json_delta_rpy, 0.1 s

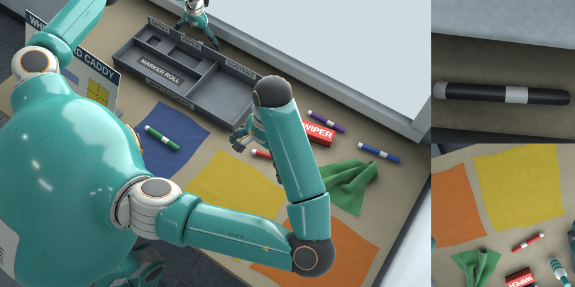R 337 -280 334, 0 1 -100, 0 100 1, 126, tips 0 -75 146, 12 74 147, -12 74 147. L 665 320 26, 10 3 -100, 29 -96 0, 126, tips 0 87 138, 12 -86 139, -12 -86 139. Base. Camera -117 -605 1264, 37 38 -85, 75 -66 3

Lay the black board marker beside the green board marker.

{"left": {"position": {"x": -0.1, "y": -0.1, "z": -2.8}}}
